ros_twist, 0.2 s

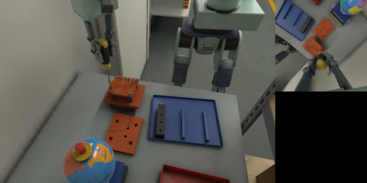R 481 -411 268, 1 -1 -100, 79 -61 1, 32. Base. Camera 902 -241 589, -65 -12 -75, -14 99 -3

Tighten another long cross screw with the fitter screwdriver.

twist: {linear: {x: -0.012, y: 0.007, z: 0.002}, angular: {x: 0.03, y: 0.04, z: 2.07}}
gripper: {position: 0.023}
cmd_vel: {linear: {x: 0.000, y: 0.000}, angular: {z: 0.00}}
